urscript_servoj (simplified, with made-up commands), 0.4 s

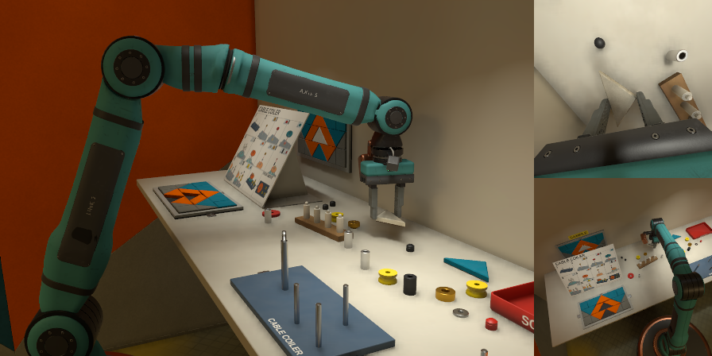R joints 34 15 92 0 73 -90, 673 -410 59, 0 0 -100, -83 55 0, 47. Camera -245 -1051 389, 64 74 -22, 75 -66 -3
servoj([0.5905, 0.2582, 1.6084, 0.0022, 1.2710, -1.5763])
rq_move(146)

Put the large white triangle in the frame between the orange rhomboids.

servoj([0.4942, 0.0998, 1.6832, -0.0036, 1.3573, -0.9968])
rq_move(158)
